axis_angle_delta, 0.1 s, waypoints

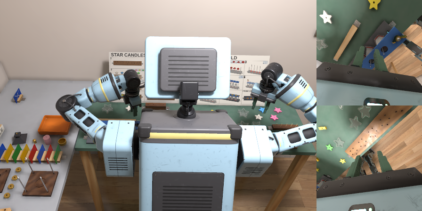R 350 -375 251, -1 0 -100, -51 -86 1, 44. L 412 229 155, -1 0 -100, -91 -42 1, 26. Base. Camera -614 109 1164, 73 0 -68, 1 -100 1

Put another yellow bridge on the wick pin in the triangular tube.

right position: 0.0 0.0 0.1; rotation: 1.00 -0.08 -0.04 0.6; gripper: 4.5
left position: 2.5 -5.8 -1.9; rotation: -0.04 -0.04 1.00 12.5
base: 0.0 0.0 0.0
